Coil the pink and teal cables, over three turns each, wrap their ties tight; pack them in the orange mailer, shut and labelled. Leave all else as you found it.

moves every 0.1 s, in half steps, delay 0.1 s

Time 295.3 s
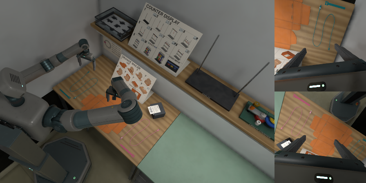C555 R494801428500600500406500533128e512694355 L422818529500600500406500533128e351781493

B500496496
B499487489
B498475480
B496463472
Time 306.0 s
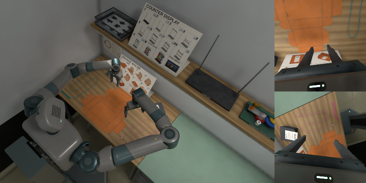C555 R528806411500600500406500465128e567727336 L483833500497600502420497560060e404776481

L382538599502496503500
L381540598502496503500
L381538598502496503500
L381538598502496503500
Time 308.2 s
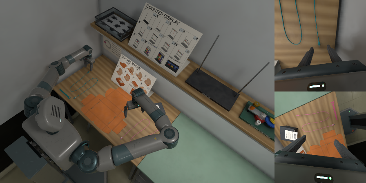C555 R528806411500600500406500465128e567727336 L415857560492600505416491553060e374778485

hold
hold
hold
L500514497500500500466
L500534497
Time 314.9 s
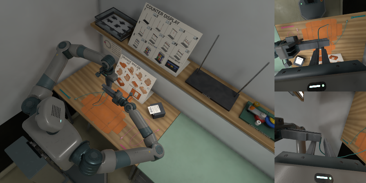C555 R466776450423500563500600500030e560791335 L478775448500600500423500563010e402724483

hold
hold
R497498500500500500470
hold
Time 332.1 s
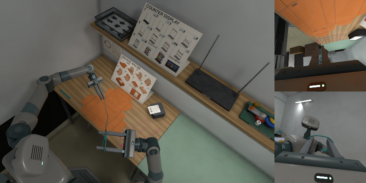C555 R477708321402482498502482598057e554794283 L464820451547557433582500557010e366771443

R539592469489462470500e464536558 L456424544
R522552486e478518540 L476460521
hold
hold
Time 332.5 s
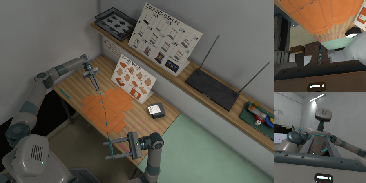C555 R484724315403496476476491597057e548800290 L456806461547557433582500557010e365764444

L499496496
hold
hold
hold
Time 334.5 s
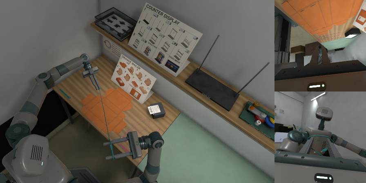C555 R484725315403498475475491596057e548800291 L455807463547557432582500557010e367765444

R514548489494490477496 L485454514501500502500
R525598480487482451500 L473408531
R528638478483484432500e542450450 L469366542503498500500
R520650480485494425500e556432416 L477360538
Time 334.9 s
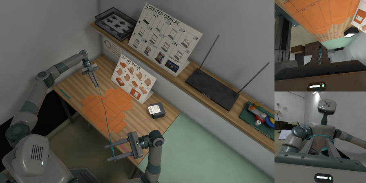C555 R487735314406512469468500595053e549799289 L452798467547557433582500557010e367762445

R511654484491510426500e560420388 L491364530
R505656491497520431500e553420373 L505372519
R504654502505530441500e538432369 L513382510
R504652512511534449500e519462384 L518384501
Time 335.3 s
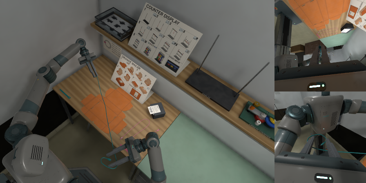C555 R488762312417547471477518596053e559787272 L451776473547558433582500558010e373749445

R508650527514538456500 L517382492
R512650539517540464500 L512378480e537422489
R518644552519540470500 L507378467e511426491
R525634562522538476500 L501380456e489436493
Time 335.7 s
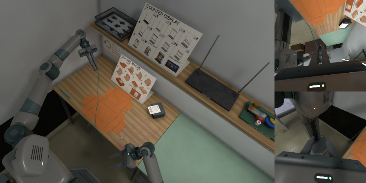C555 R490788317427568492503514599053e560784253 L454755472547558433582500558010e381736444

R532624574521538481500 L493386445e465452494
R541614582521536484500 L484392437
R550602593520534487500 L475402428
R556588601521532488500 L466410420
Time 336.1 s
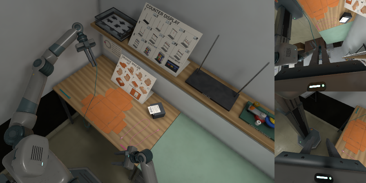C555 R496810330436575516525501597053e556791243 L453736463547559434582500558010e375726443

R566572611520530490500 L457422412
R574556617518528491500e478556543 L448432404e411492493
R582536624517526489500e481550560 L437448397e401498491
R587518625517526489500e487538571 L429464396e396506487
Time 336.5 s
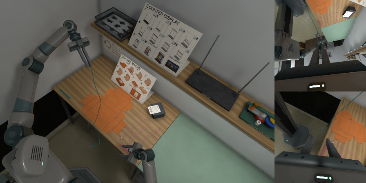C555 R508822348444576534540489591053e552799244 L446723448547559434581500558010e360724443

R592494624516526488500 L420486397e394518484
R593472620513528487500 L417502400e393526480
R593448613513528485500 L417522407e396534477
R591430607513530485500 L420536413e397536472
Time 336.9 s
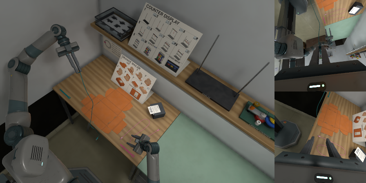C555 R524822369456576547552479583053e551803256 L433721431547558434581499558010e340726440

R584416594515530483500 L425550424
R578404584515532483500 L432560432
R569388573518532484500 L438570440
R563376565521536484500 L443582443
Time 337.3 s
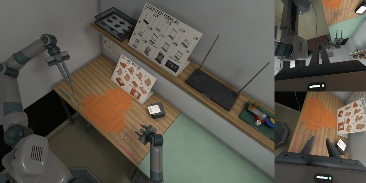C555 R539808385473576559563468570053e554798268 L420730418547558434581500558010e322732435

R553364558527538486500 L448592447
R544356550531540488500 L457600448
R534348540538540493500 L468608452
R523346533543538497500 L479612453
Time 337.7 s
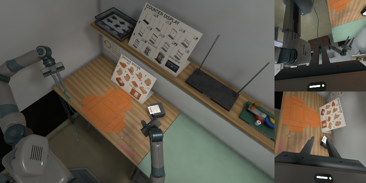C555 R548785395494567574574453549053e556791275 L411746410547558433582500558010e308740428

R510346525551534503500 L490616455
R498348524559528510500 L502618453
R483348524563516519500e471546538 L513622449
R471348525567504524500e443576573 L527624443e498516497
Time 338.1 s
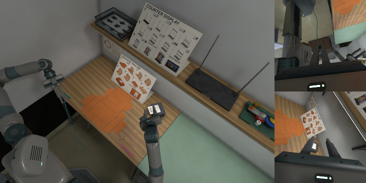C555 R550759400509542590582445518053e556790280 L410766402547558433582500558010e300745422

R462358527563492529500e427582592 L539624442e513516510
R457368529559480533500 L549618442e527518522
R445374530549468533500 L556606439
R430374527543456532500 L564594430
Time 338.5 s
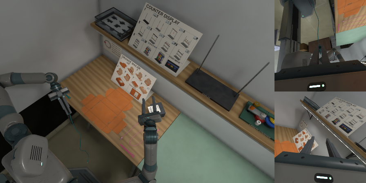C555 R544735405499508600590456504053e547801293 L417788392547557433582500557010e300748422

R415374518534448527500 L576586428
R402380508526444523500 L587584432
R391386494516444518500 L603584443e613538564
R387400482510446513500 L606578453
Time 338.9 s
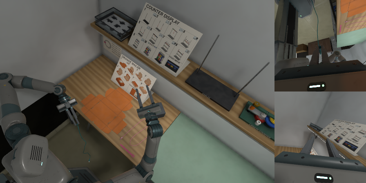C555 R529714409470487594592468525053e543799305 L430803381547558433582500557010e312754430

R417432478505462506500 L579554471
R456464483502480503500 L542526485
hold
L502498496
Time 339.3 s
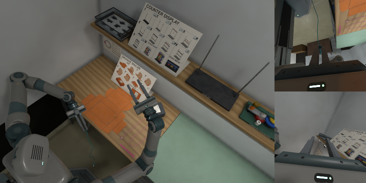C555 R516703407452483586586471543053e542792314 L442813376547558433582500558010e328759437

hold
hold
L502498499
R503500498
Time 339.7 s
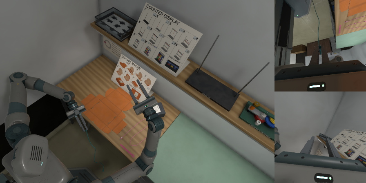C555 R516703407451482586586471543053e542792314 L442812376547558433582500558010e328759437

R502500496 L503498498
R502500496
hold
L500498497
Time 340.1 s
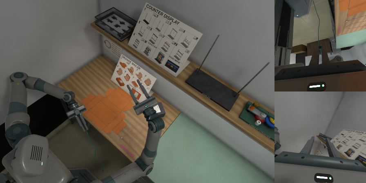C555 R516703407451482586586471543053e542792314 L442812376547558433582500558010e328760438

hold
hold
R458476475498484501500 L539520498
R416458454498470501500 L580540501
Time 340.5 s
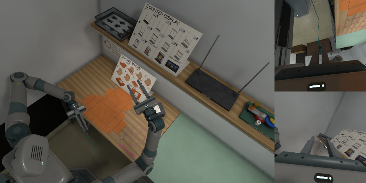C555 R516703407451483586586471543053e542792314 L443812376547558433582500558010e329760438

R383448431497460502500 L611552512
R380460418496458501500 L618548527e621536525
R383472406496460501500 L607536543e602528517
R390486395498462501500 L596524555e590522511
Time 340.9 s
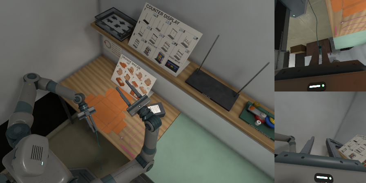C555 R498696396434484573574473561053e542787318 L461821379546558433582501557010e345765442

R398502382498464501500 L586510575e576516507
R403518373498462501500e483536498 L578500591e572512505
R417534367497460502500e480550490 L566486601e559504505
R429550370497458502500e475562487 L551476602e549496505
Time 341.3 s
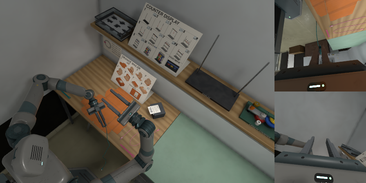C555 R480697377420484558560475576053e541788318 L476823392547558433582500557010e359768443

R443564372496456501500e474570480 L536462604
R453578374496454498500e469576476 L524450606
R467594379492450493500e469576471 L514436606
R477606386489448489500e471570467 L507424603
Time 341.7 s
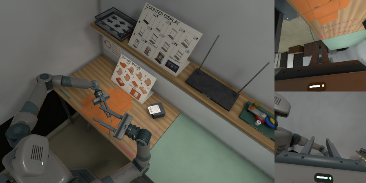C555 R470708356408485537539478589053e537799315 L482817411547558433582500557010e366767444

R490620396484448479500e480558462 L501412598
R499632407479452470500e492544458 L496402592
R507640424478458462500e512524450 L491392583
R512644440476466453500e545498424 L488382573
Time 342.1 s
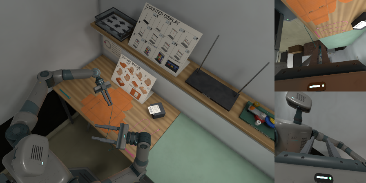C555 R468729339400499510510485598053e533810308 L482802428547558433582500558010e370760445

R517648456477478447500e577468394 L485376559
R521650471479490443500e591446379 L483370546
R526652488483504442500e585438378 L481372530
R530652502487514441500e566444396 L479376519
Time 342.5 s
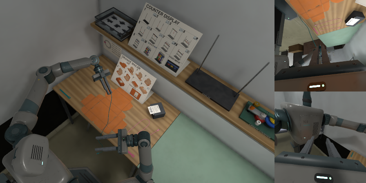C555 R470755333404529495495498600053e543807292 L480781439547558433582500558010e372750445

R537652522493524445500e540468415 L478388507
R545648538496530450500e518492435 L479396496
R555636554500534454500e505508451 L478404484
R563622568505536461500e496514462 L473406472
